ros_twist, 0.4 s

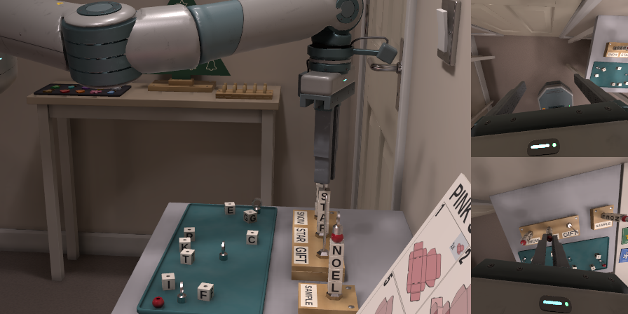R 715 -450 132, 0 0 -100, -51 -86 0, 14. L 691 -4 314, 0 0 -100, 0 -100 0, 128. Camera 485 -1440 468, 8 95 -29, 100 -9 0

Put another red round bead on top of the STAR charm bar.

right_twist: {linear: {x: -0.002, y: 0.001, z: -0.023}, angular: {x: 0.00, y: 0.00, z: 0.00}}
right_gripper: {position: 0.000}
left_twist: {linear: {x: 0.000, y: 0.000, z: 0.000}, angular: {x: 0.00, y: 0.00, z: 0.00}}
left_gripper: {position: 0.128}
